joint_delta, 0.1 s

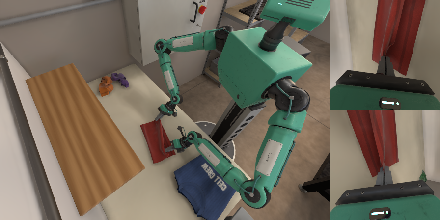R joints 65 38 -117 113 0 -66 22, 522 -134 824, 70 11 -70, 71 -1 71, 2. L joints 46 39 -93 110 -2 -63 2, 537 107 823, 71 -15 -69, -70 2 -72, 3. Torso joints 741. Base. Camera 726 430 1776, -24 -53 -81, -94 35 5

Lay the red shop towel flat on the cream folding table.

R481496497497474487510498 L481498497496469496514497 B500500500
